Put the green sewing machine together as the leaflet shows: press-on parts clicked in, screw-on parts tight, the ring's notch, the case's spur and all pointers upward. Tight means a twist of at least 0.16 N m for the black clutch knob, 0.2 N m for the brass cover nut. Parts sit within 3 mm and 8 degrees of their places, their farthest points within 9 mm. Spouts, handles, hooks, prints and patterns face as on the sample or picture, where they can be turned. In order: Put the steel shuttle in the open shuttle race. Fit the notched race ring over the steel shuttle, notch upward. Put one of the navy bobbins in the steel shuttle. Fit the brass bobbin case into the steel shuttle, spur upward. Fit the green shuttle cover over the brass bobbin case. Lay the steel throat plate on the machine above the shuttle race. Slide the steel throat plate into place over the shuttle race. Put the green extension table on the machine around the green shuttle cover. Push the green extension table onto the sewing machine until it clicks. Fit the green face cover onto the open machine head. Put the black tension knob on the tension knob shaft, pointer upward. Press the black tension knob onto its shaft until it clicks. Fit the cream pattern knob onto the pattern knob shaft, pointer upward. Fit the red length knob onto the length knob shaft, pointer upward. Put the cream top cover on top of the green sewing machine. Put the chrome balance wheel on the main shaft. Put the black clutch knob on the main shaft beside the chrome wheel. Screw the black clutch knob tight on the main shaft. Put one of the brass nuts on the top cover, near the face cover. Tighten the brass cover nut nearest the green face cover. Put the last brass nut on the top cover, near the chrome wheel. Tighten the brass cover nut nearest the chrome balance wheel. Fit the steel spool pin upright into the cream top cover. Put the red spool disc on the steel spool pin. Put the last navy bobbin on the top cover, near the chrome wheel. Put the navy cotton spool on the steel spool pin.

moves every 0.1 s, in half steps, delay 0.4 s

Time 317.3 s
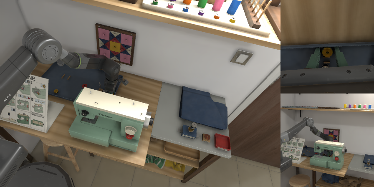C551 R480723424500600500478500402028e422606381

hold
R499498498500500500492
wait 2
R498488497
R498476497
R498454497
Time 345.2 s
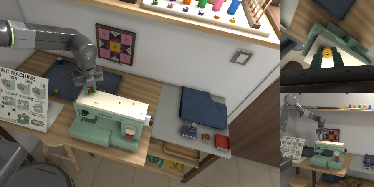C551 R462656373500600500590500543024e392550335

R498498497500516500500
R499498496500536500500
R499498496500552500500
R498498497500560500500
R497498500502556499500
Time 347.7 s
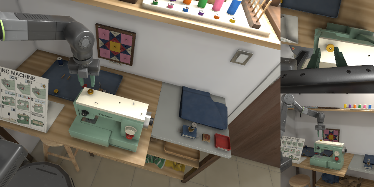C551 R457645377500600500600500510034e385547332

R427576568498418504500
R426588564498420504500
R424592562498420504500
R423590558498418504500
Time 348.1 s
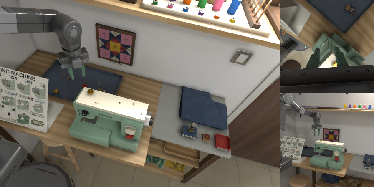C551 R444648388500600499583501555037e381547336

R422586556500418503500
R420586553502418503500
R417586550502420503500
R418588545504422502500
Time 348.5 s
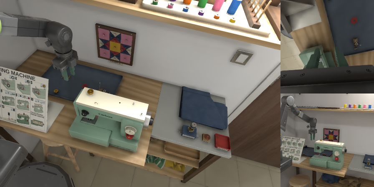C551 R427669404498600496529505596037e380554353

R420588538506426501500
R431582526507438499500
R445572518507452499500
R465560507506470501500
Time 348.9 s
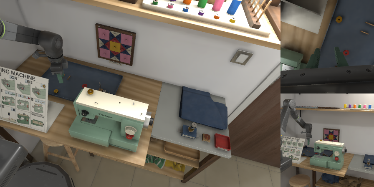C551 R409688416499600495468504595037e375562368

R481548502503484500500
R492530499
R497516500501498502500
hold
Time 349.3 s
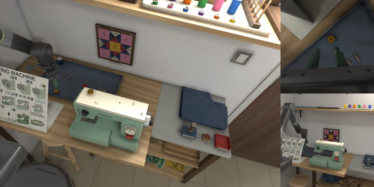C551 R395705422501600499431501573037e370570379

R500500497
R500498497
hold
hold
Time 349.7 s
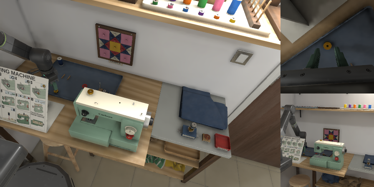C551 R394712422500600500428500569037e370573382

hold
hold
hold
R500500497
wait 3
R500504500
R501510502500498500500
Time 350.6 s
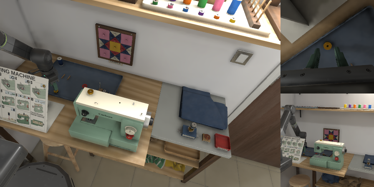C551 R394712422500600500428500569037e370573382

R501524502500496500500
R500538500
R500540500
R499534498
R499520498
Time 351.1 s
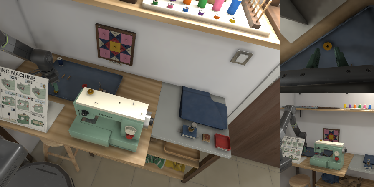C551 R394714422500600500427500569037e371574383

R500510497
R502504499
hold
hold
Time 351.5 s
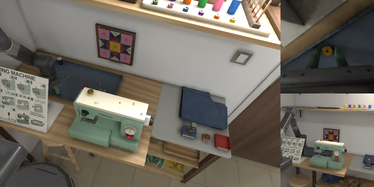C551 R394722423500600500427500568037e372579388

R499498498500500500492
hold
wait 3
R499498498500500500492
hold
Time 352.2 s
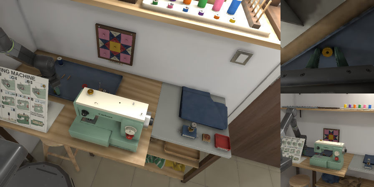C551 R394723423500600500427500568037e372581389

R500498497500500500492
hold
R500498497500500500492
hold
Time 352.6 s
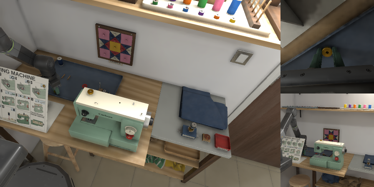C551 R394723423500600500427500568025e372581389

hold
R500492500
R500480500
R502460499500498500500
R507444499499494498500
R523442500496488498500
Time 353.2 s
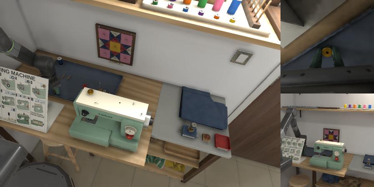C551 R394722422500600500427500568025e372580389

R541446501493478501500
R566442499488466502500
R586432496487456503500
R597422487490450503500
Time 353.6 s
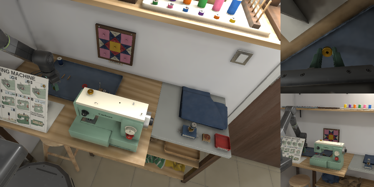C551 R396712423501600499424502565025e372574383

R602416478493446501500
R604416471497444500500
R604420464502442499500
R602422458505438496500
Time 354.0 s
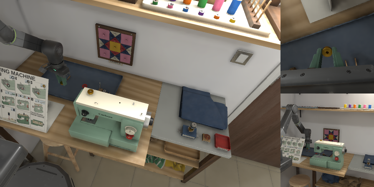C551 R411700422500600491410504543025e378571379

R601422453508436494500
R598426450512438493500
R596430450512440493500
R591432448510442490500
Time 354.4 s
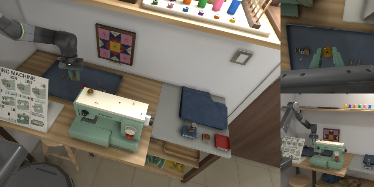C551 R434682416504600492400504501025e386564368

R589432448507442489500
R588432443507442492500
R588434443505444493500
R587438439501444494500
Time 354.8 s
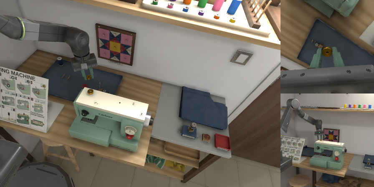C551 R458665404511599505413512453025e392556351

R587442436496442495500
R589450429490440497500
R590458424487438500500
R587466416487436503500
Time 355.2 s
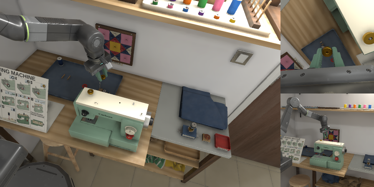C551 R477651392512598513441517421025e398554341

R581476413484438505500
R568490418484448505500
R551504432487458506500
R530516454491472502500
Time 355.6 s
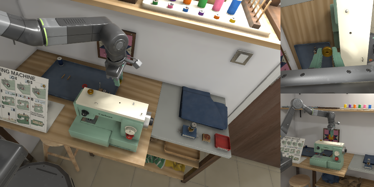C551 R495642378507599510476512404025e406557339

R513524474496486501500
R503520490
R500514497
hold
